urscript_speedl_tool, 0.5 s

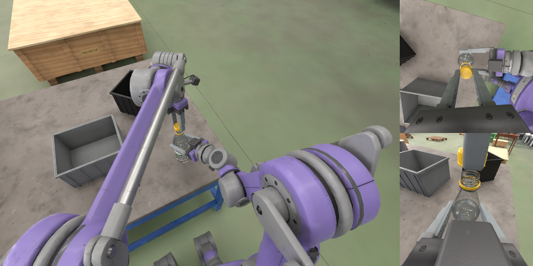R -81 650 423, -65 46 61, 69 1 72, 62. L -76 535 416, 1 100 0, 72 -1 -70, 31. Camera 776, 0 81 58, 100 0 0

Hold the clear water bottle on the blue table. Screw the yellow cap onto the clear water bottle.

speedl(in_tool([0.000, 0.000, 0.000, 0.00, 0.00, 0.00]), a=5) # right
rq_move(76) # right
speedl(in_tool([0.003, -0.003, 0.011, 0.00, 0.00, 0.00]), a=5) # left
rq_move(176) # left
